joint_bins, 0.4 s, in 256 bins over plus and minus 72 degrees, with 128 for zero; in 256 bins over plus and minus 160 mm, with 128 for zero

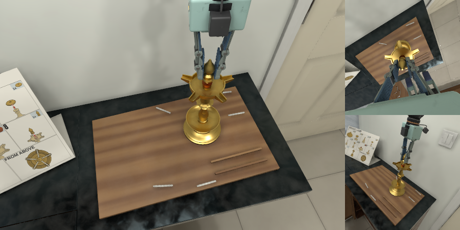R joints 39 39 66 79 -35 84 -147, 562 3 279, 1 1 -100, -15 -99 -1, 24. Torso joints 337. Base. Camera 206 119 657, 55 -4 -83, -14 -99 -5

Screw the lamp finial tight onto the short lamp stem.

128 129 127 130 128 126 128 21 128 128 128 128
